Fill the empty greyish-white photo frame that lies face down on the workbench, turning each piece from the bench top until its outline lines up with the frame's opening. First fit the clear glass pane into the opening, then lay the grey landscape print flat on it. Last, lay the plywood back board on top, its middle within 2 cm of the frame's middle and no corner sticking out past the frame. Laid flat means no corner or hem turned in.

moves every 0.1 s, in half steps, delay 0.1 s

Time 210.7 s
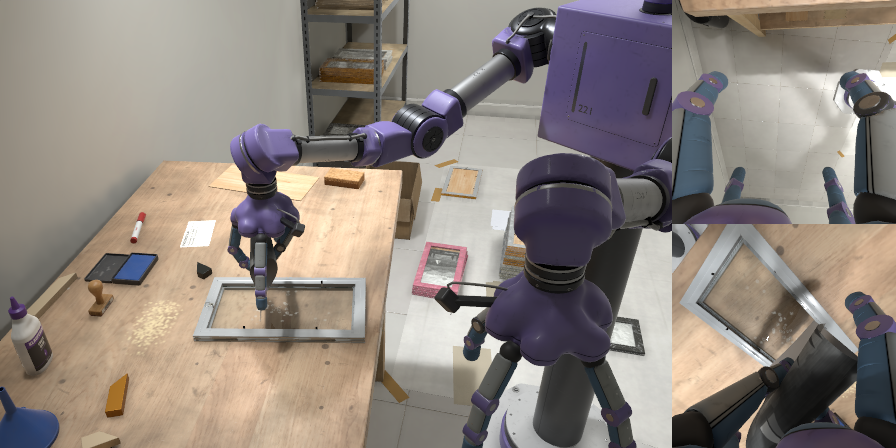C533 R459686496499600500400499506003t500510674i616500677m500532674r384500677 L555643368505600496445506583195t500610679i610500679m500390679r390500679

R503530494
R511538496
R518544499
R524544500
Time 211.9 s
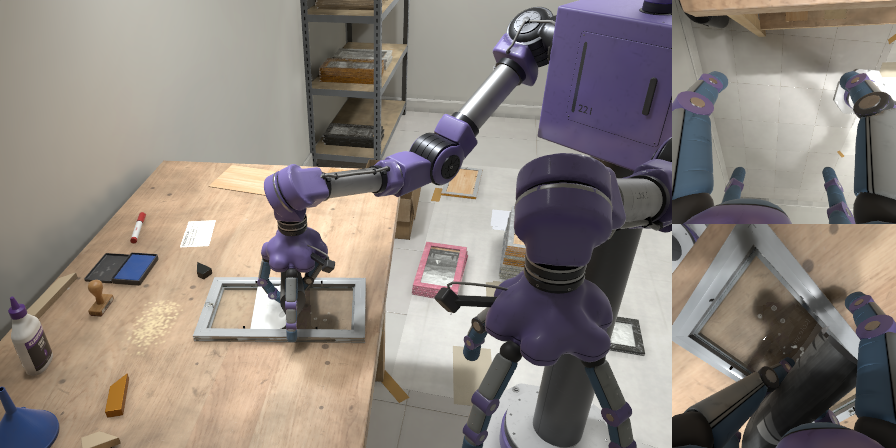C533 R472707496500600500400500506003t500510674i616500677m500532674r384500677 L555643368505600496445506583195t500610679i610500679m500390679r390500679

hold
hold
hold
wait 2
Rt500490506i503500499m500506503r497500499
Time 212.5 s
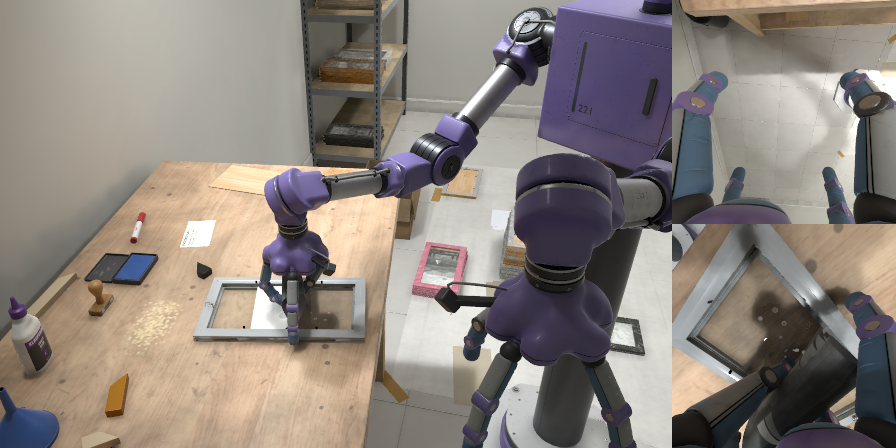C533 R472708496500600500400500506003t500510674i616500677m500532674r384500677 L555643368505600496445506583195t500610679i610500679m500390679r390500679

Rt500455517i513500493m500534510r486500492
Rt500419515i523500487m500565507r478500487
Rt500393499i521500486m500567500r481500488
Rt500403486i516500488m500545494r484500488
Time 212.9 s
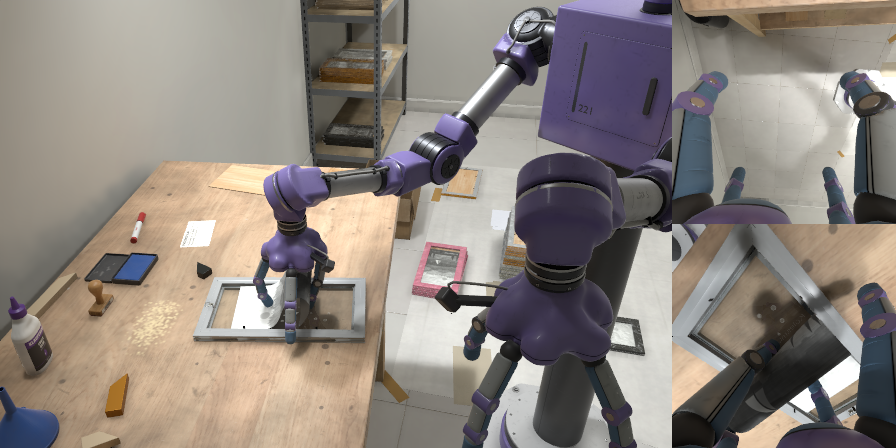C533 R472706496500600499400500506131t500439691i638500665m500590684r364500666 L555643368505600496445506583195t500610679i610500679m500390679r390500679

R504516503t500436478i506500495r490500491
R500498500i509500492r493500494
R500498500t500497498m500503499
Rt500507505i504500496
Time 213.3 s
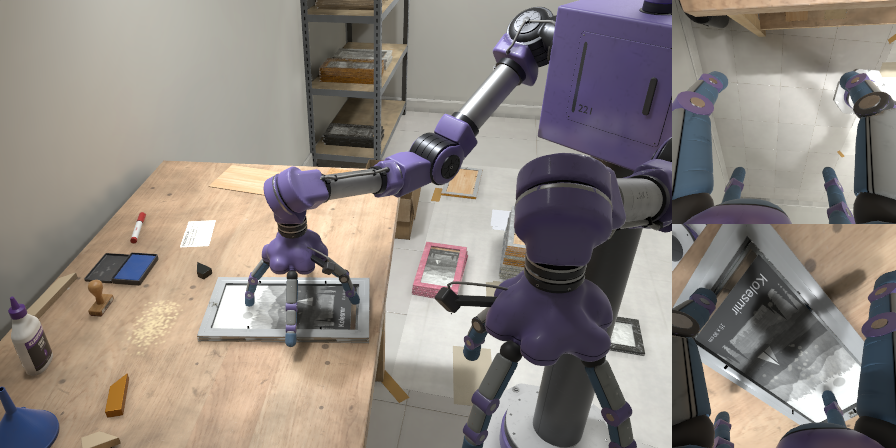C533 R472708496500600500400500506195t500377671i644500660m500609679r354500657 L555643368505600496445506583195t500610679i610500679m500390679r390500679

R500502500t500512507i503500497
R500502500t500512506i503500497
Rt500513506i504500496
Rt500513506
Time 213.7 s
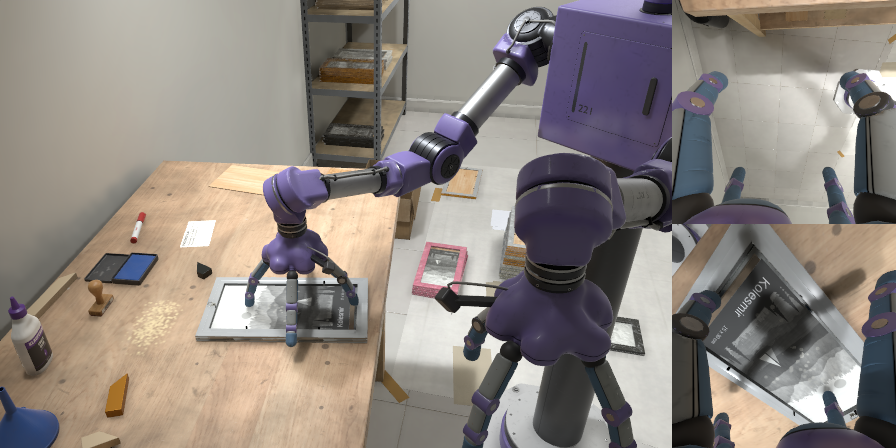C533 R473707496501600500400501506195t500383676i643500660m500610679r354500657 L555643368505600496445506583195t500610679i610500679m500390679r390500679

Rt500514506
R498504502t500513505i503500497
R498502502t500513504
Rt500513504
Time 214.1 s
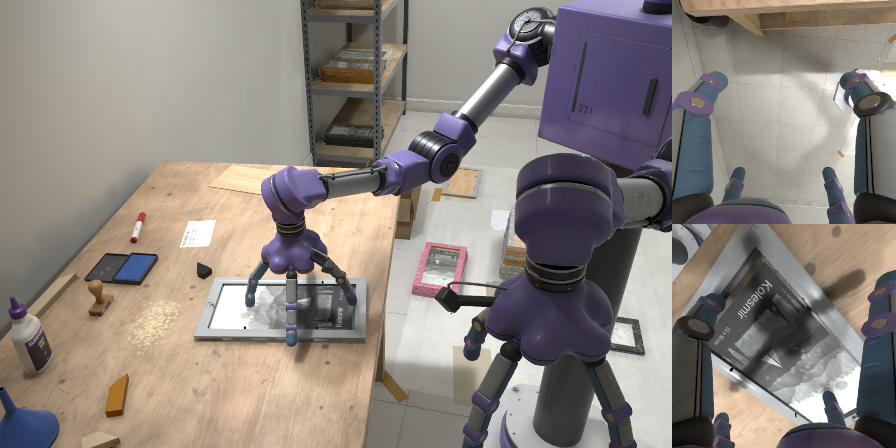C533 R473707496503600499400503506195t500388678i642500661m500610679r354500657 L555643368505600496445506583195t500610679i610500679m500390679r390500679

Rt500512504i503500497
R498504502
R498502502
Ri503500497
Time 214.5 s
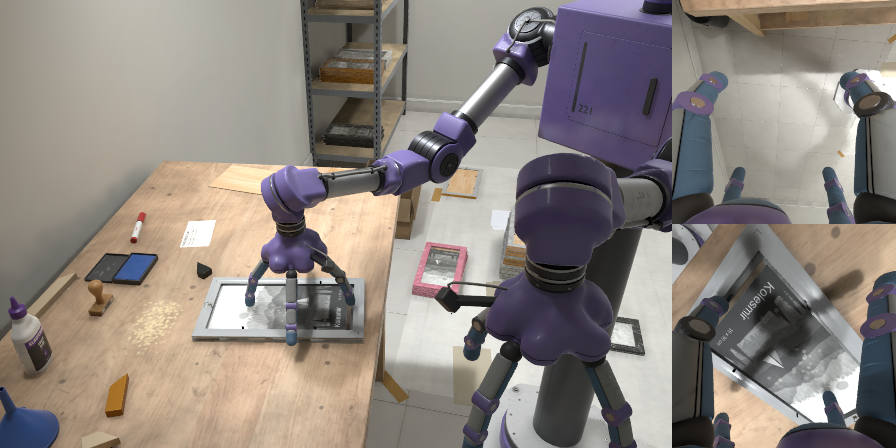C533 R473707496503600499400503506195t500392680i641500662m500610679r354500657 L555643368505600496445506583195t500610679i610500679m500390679r390500679

hold
R498504502t500508502i503500497
R498502502t500507501i503500497
Ri503500497
Rt500505501i506500494
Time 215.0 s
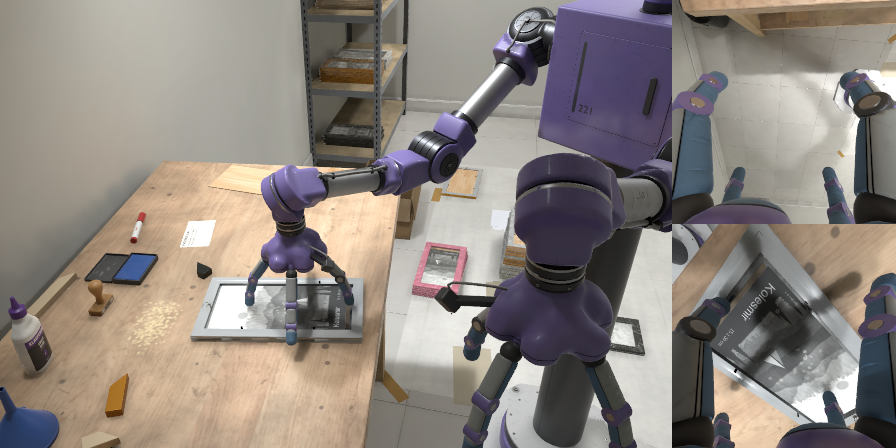C533 R473706496502600500400502506195t500394680i639500663m500610679r354500657 L555643368505600496445506583195t500610679i610500679m500390679r390500679

Rt500504501
Rt500503501
R500502502
Rt500502501
hold
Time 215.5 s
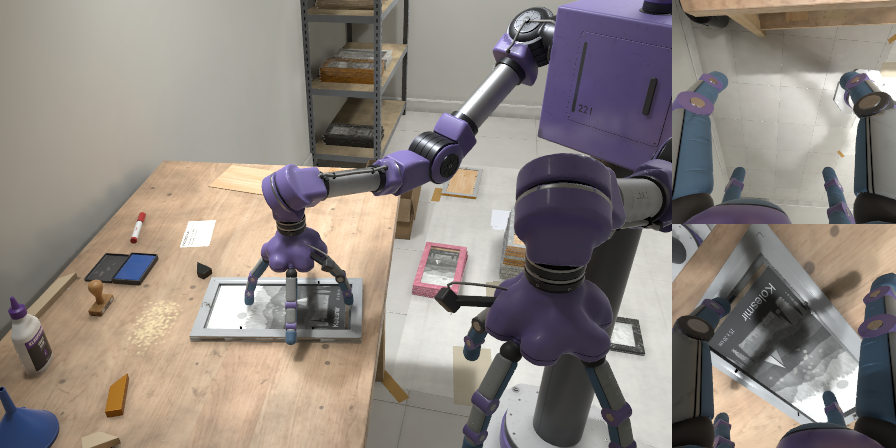C533 R472706496501600499400501506195t500393680i640500663m500610679r354500657 L555643368505600496445506583195t500610679i610500679m500390679r390500679

Rt500501500
hold
Rt500500501
Rt500500501
Rt500499500
hold
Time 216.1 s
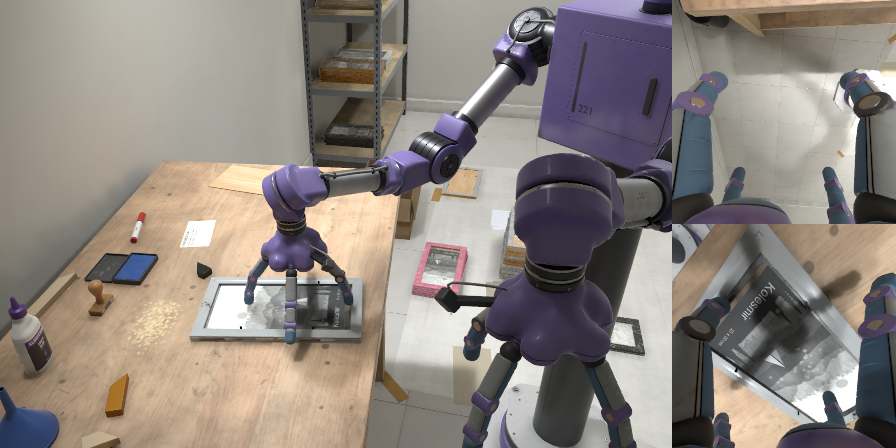C533 R472706496501600500400501506195t500392680i640500663m500610679r354500657 L555643368505600496445506583195t500610679i610500679m500390679r390500679

Rt500498499
Rt500498499
Rt500498499
Rt500498499
Rt500498499
Rt500498499
hold
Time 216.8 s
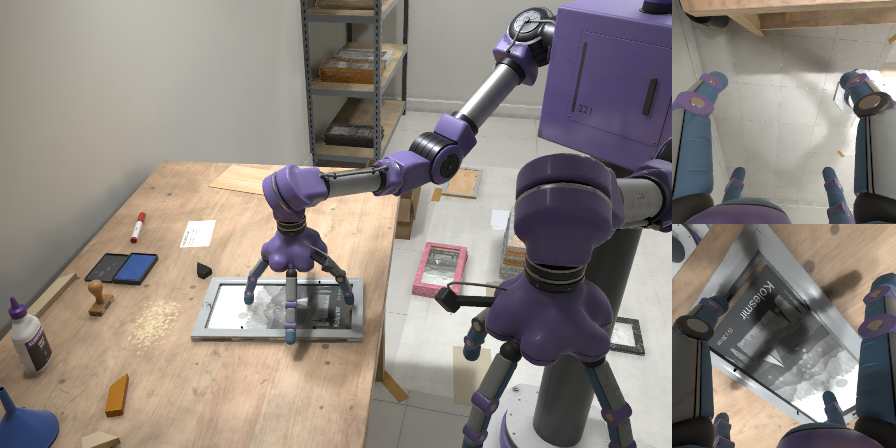C533 R472706496501600500400501506195t500390679i640500663m500610679r354500657 L555643368505600496445506583195t500610679i610500679m500390679r390500679

hold
Rt500499500
hold
Rt500500501
Rt500501501
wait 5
Rt500500499
hold
Rt500499500
hold
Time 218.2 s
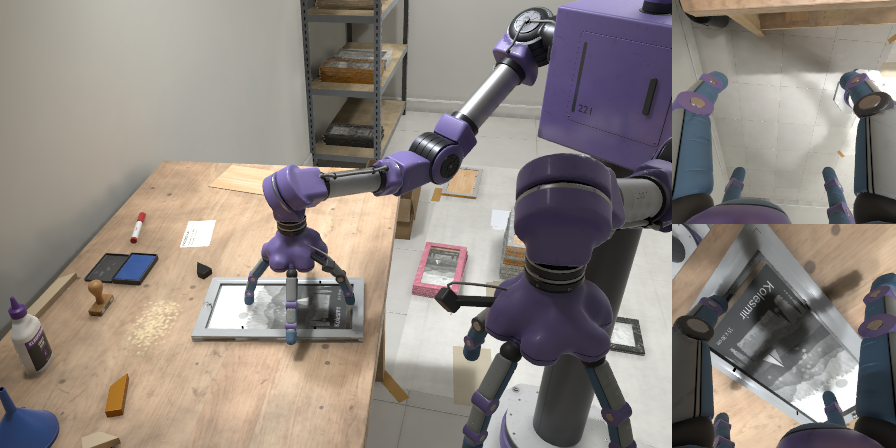C533 R472706496501600500400501506195t500390678i640500663m500610679r354500657 L555643368505600496445506583195t500610679i610500679m500390679r390500679

hold
Rt500500499
Rt500500499
hold
hold
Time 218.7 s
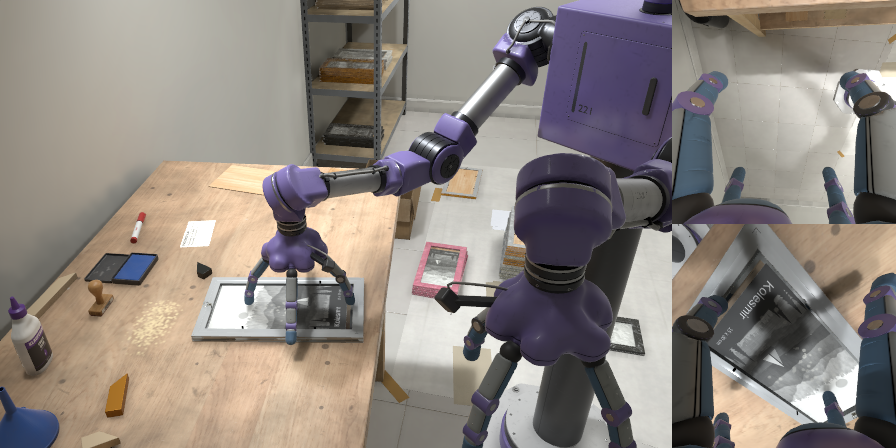C533 R472706496501600500400501506195t500390678i640500663m500610679r354500657 L555643368505600496445506583195t500610679i610500679m500390679r390500679

R500498500t500500501
R500496500t500501501
R500492500
R500488500
R500488500
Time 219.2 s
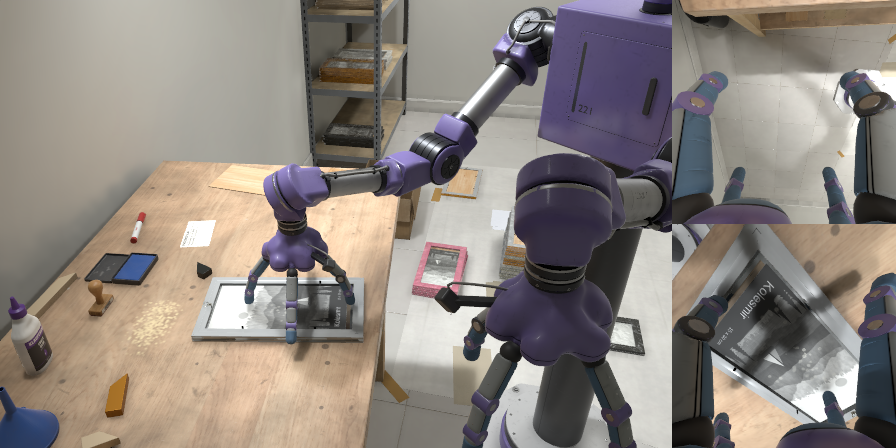C533 R472705496500600500400500506195t500390679i640500663m500610679r354500657 L555643368505600496445506583195t500610679i610500679m500390679r390500679

R500490500
R500492500
R498490500
R498486500
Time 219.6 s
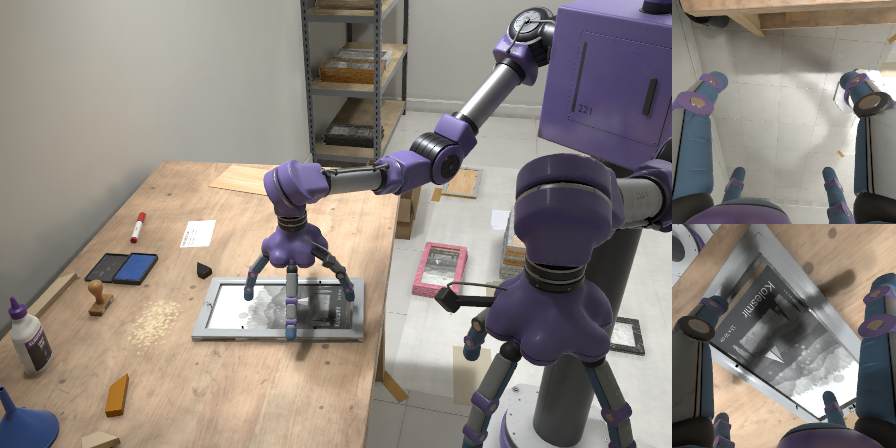C533 R472703496500600500400500506195t500390679i640500663m500610679r354500657 L555643368505600496445506583195t500610679i610500679m500390679r390500679

R499480504500498500500
R496474524500494500500
R489472549500488500500
R483478578500482500500
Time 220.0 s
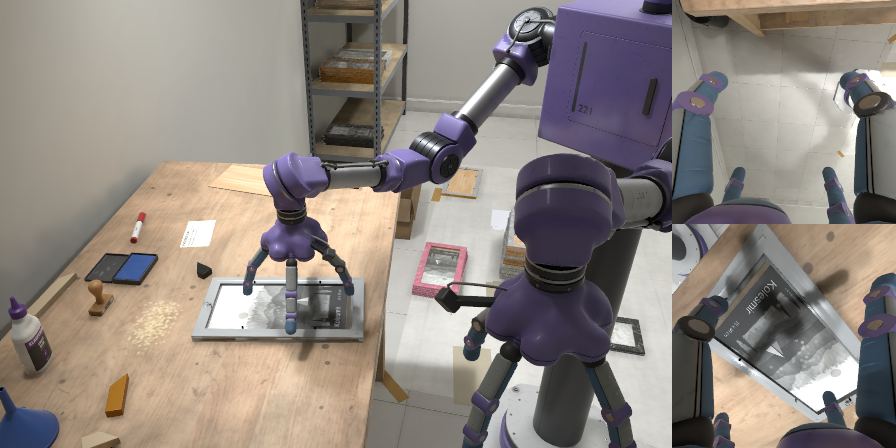C533 R472698499500600500400500503195t500390679i640500663m500610679r354500657 L555643368505600496445506583195t500610679i610500679m500390679r390500679

R480484596500476500500
R478490606500474500500
R476494607502474500500
R476498607502474498500
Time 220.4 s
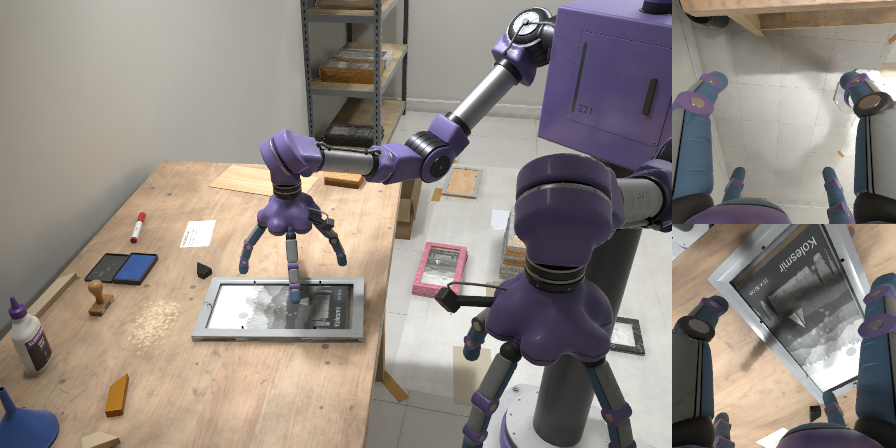C533 R468695519499600499401499486195t500390679i640500663m500610679r354500657 L555643368505600496445506583195t500610679i610500679m500390679r390500679

R478500608502474498500
R478500608500474500500
R478500606500474500500
R476500605502476500500
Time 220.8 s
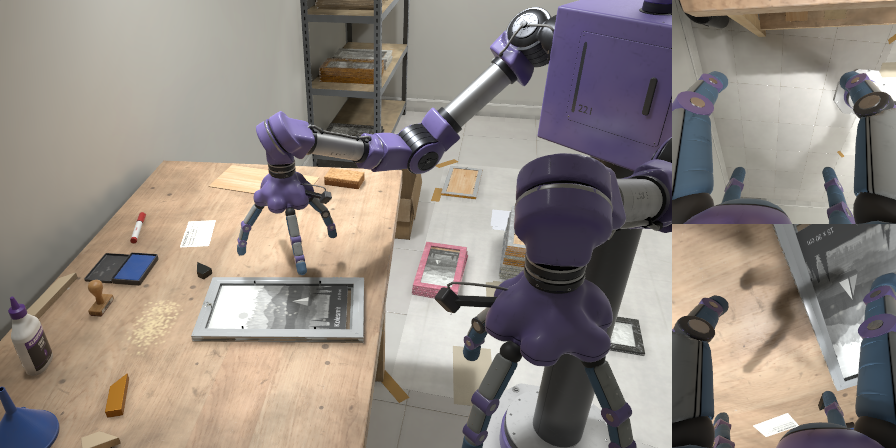C533 R463695542498600499406498466195t500390679i640500663m500610679r354500657 L555643368505600496445506583195t500610679i610500679m500390679r390500679

R476502607502476500500
R478502608500474500500
R478500608500474500500
R476498605500474500500
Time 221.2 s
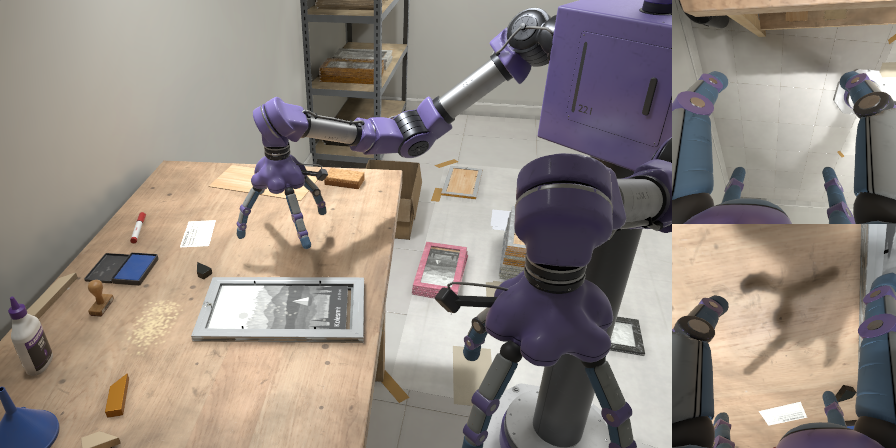C533 R459695564498600500414498449195t500390679i640500663m500610679r354500657 L555643368505600496445506583195t500610679i610500679m500390679r390500679

R476500605500474500500
R478500608502474500500
R478500608502476500500
R478500608500476500500
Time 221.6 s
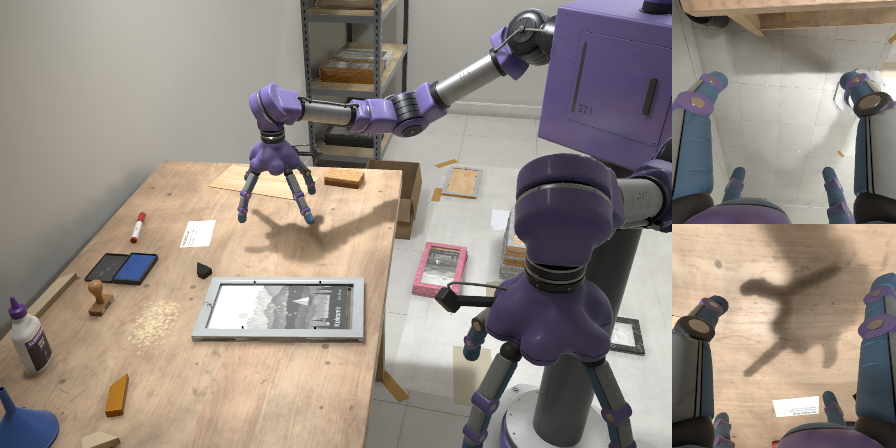C533 R454695587498600500425499433195t500390679i640500663m500610679r354500657 L555643368505600496445506583195t500610679i610500679m500390679r390500679

R478500608500474502500
R478500608500474502500
R478500606502474500500
R479502602502476500500
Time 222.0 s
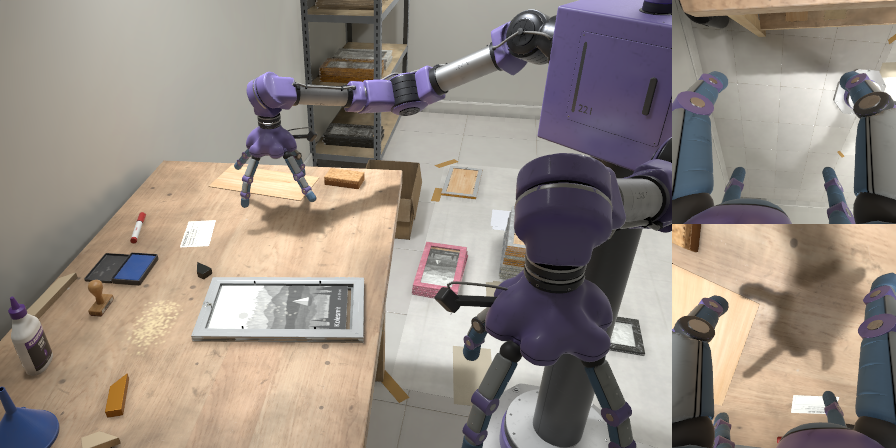C533 R450695610498600499439498421195t500390679i640500663m500610679r354500657 L555643368505600496445506583195t500610679i610500679m500390679r390500679

R480506596500476502500
R481514590500478502500
R483520582502480502500
R484524576502482502500
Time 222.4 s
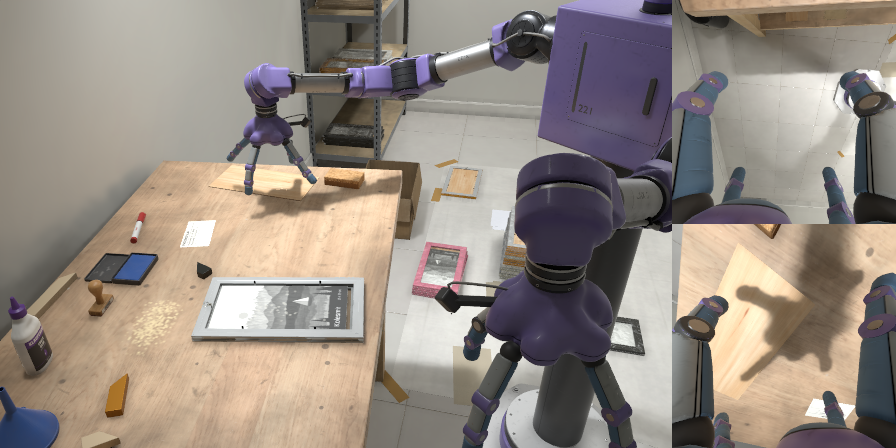C533 R446697630498600499454498411195t500390679i640500663m500610679r354500657 L555643368505600496445506583195t500610679i610500679m500390679r390500679

R484522574502484500500
R487518561502486500500
R490514541502490502500
R496508522
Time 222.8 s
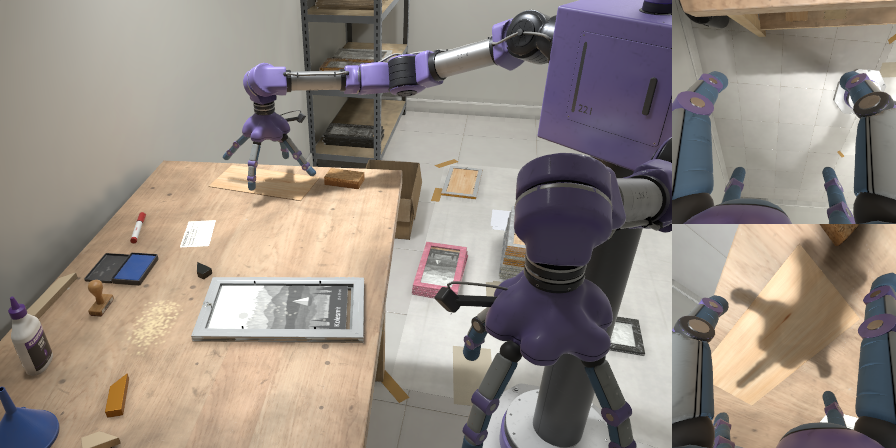C533 R443702644498600499465498406195t500390679i640500663m500610679r354500657 L555643368505600496445506583195t500610679i610500679m500390679r390500679

hold
hold
R500500500500500500500
hold
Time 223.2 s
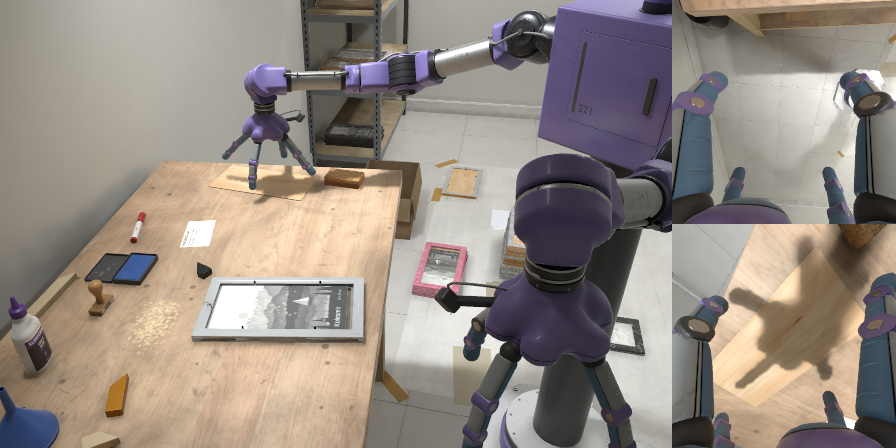C533 R443702645497600499465498406195t500390679i640500663m500610679r354500657 L555643368505600496445506583195t500610679i610500679m500390679r390500679

hold
R500500498
hold
hold
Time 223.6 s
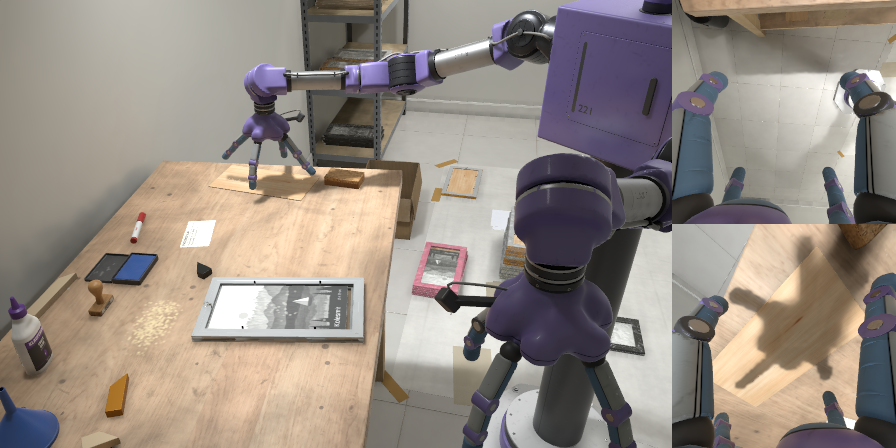C533 R443702645497600499466498406195t500390679i640500663m500610679r354500657 L555643368505600496445506583195t500610679i610500679m500390679r390500679

R500516500t500512500m500488500
R500532500
R498538498t500510500m500489500
R498532500t500506500
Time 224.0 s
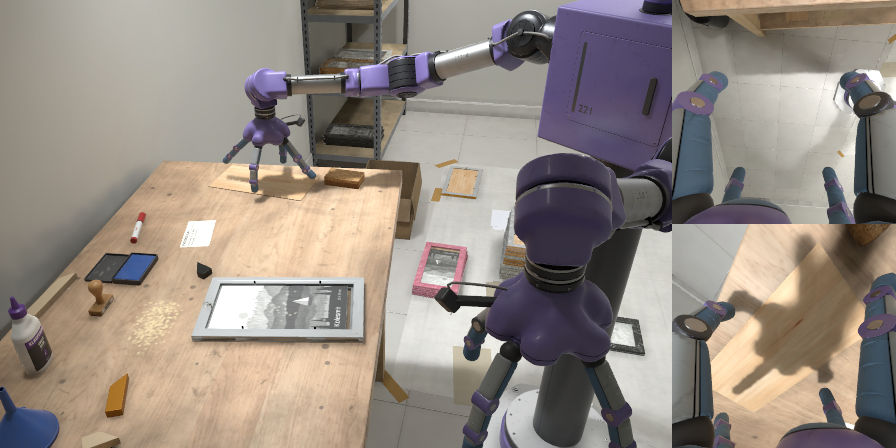C533 R443707645497600499466498406176t500403679i640500663m500598679r354500657 L555643368505600496445506583195t500610679i610500679m500390679r390500679

R500526498t500505500m500495500
R500518500t500505499m500495500
R500508502t500499499m500495500
R500506500t500501500
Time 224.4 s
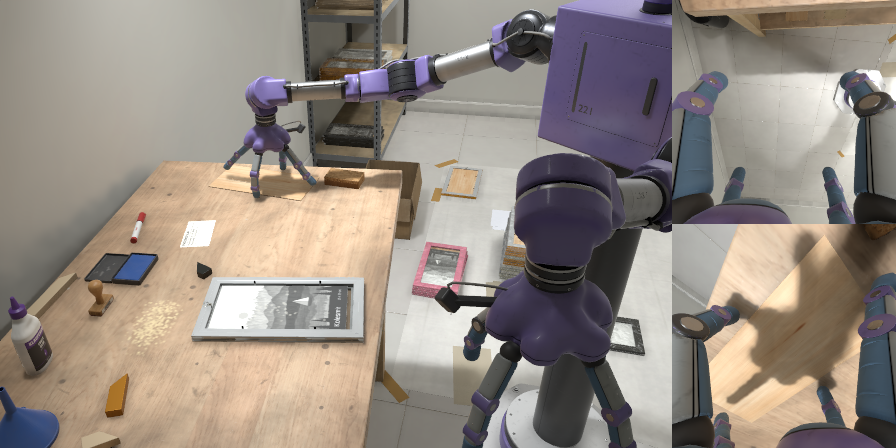C533 R443711645497600500465499406165t500408679i640500663m500592679r354500657 L555643368505600496445506583195t500610679i610500679m500390679r390500679

Rt500499500m500498500
Rt500504501i504500496m500492501r503500503
Rt500509501i501500500m500485501r507500506 L500500500
Rt500516501i497500502m500476500r507500506
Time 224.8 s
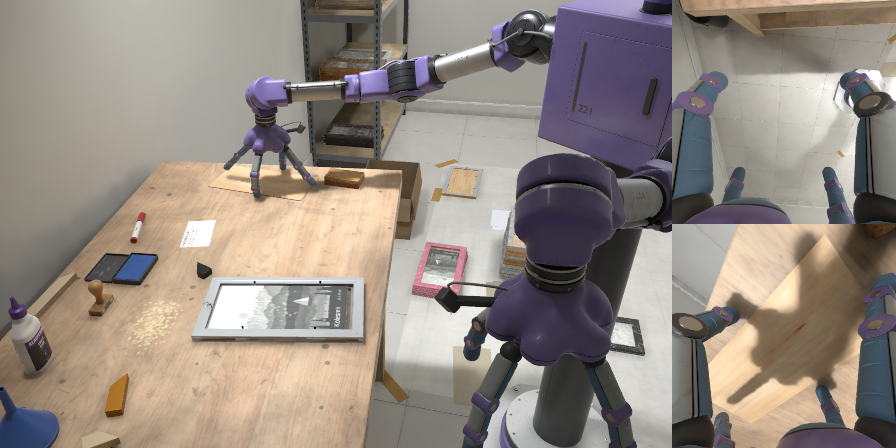C533 R443711645497600500465499406158t500409679i639500663m500586679r357500660 L555643368505600496445506583195t500610679i610500679m500390679r390500679

Rt500522501i495500504m500470499r508500506
Rt500522499i492500506m500473497r508500506
R498508498t500520498i492500506m500479497r508500506
R500508500t500516498m500479496r508500505
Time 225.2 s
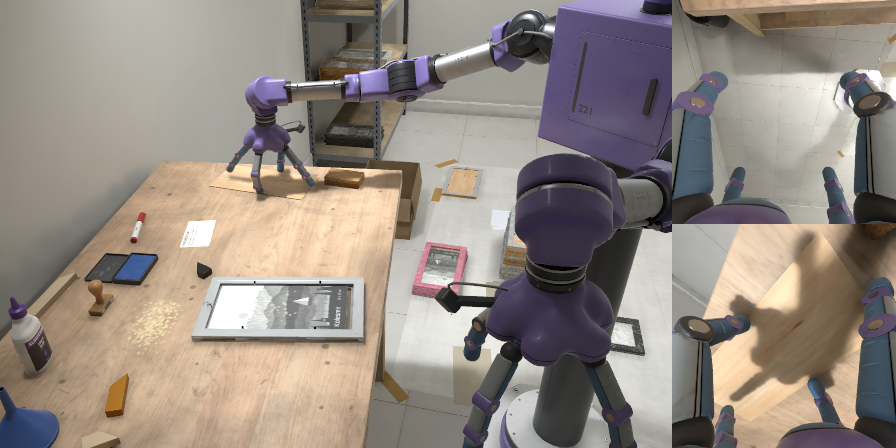C533 R442711645497600500466499406124t500425679i632500669m500569679r366500667 L555643368505600496445506583195t500610679i610500679m500390679r390500679

Ri496500502r508500505
Ri498500501r508500505
R500506500i498500501r508500505
Ri495500503
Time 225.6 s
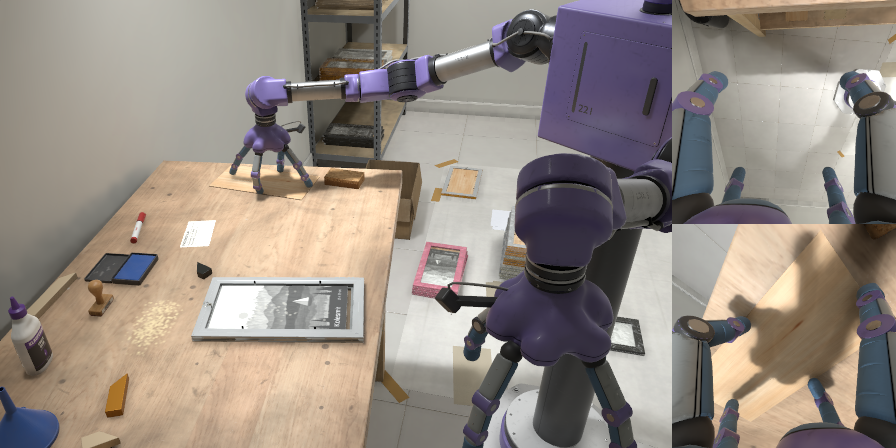C533 R443711645497600500465499406124t500426679i628500671m500569679r376500674 L555643368505600496445506583195t500610679i610500679m500390679r390500679

hold
hold
R500500500
R500492498
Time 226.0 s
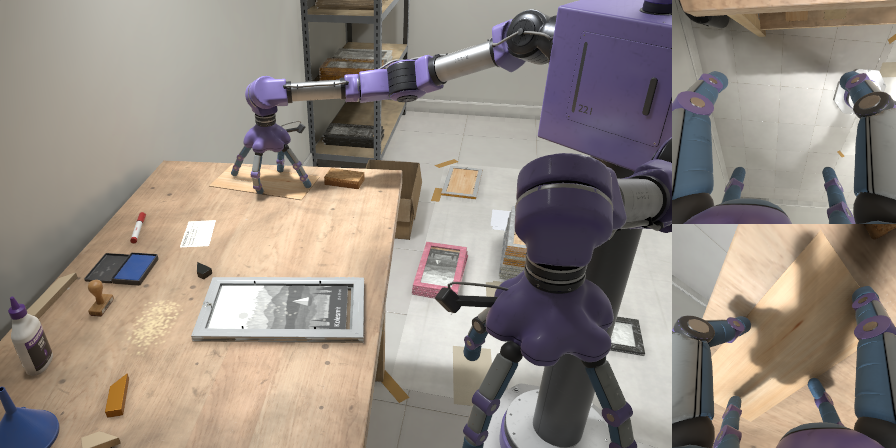C533 R443711645497600500465499406124t500426679i624500674m500569679r379500676 L555643368505600496445506583195t500610679i610500679m500390679r390500679

R501480494i498500501
R502466490500498500500
R506454481
R508450469500498500500
